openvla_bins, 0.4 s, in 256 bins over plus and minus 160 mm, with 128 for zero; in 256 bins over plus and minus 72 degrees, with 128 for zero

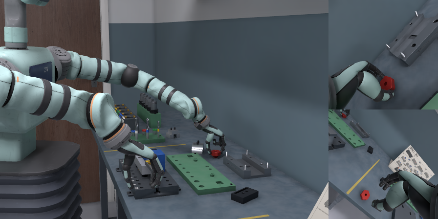R -51 169 903, 1 98 20, 98 -5 20, 36, tips 13 15 105, 20 63 106, 5 64 105. L 202 164 1557, 0 98 20, -97 6 -25, 21, tips 13 -16 104, 13 -62 105, 6 -37 56. Base. Camera 500, -1 -98 -20

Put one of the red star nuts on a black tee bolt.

128 128 128 128 128 128 114 128 128 128 128 128 128 128 128 128 113 92 101 128 132 129 18 128 128 128 128 128 128 128 128 128 128 128 128
